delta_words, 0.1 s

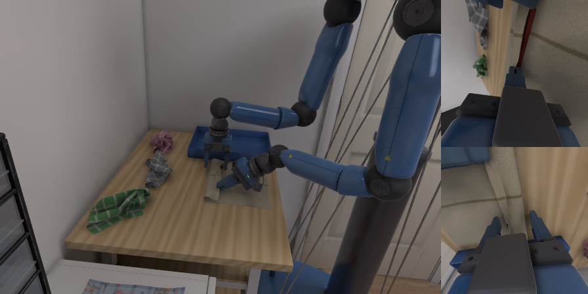R 18 545 955, -2 100 0, -100 -2 9, 64. L 37 558 836, -80 60 8, 60 80 -6, 2. Base. Camera 583, 3 44 90, 100 -6 0

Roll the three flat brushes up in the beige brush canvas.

R left 1 down 10 tipright 1 open 3 L right 0 tipaway 0 close 2
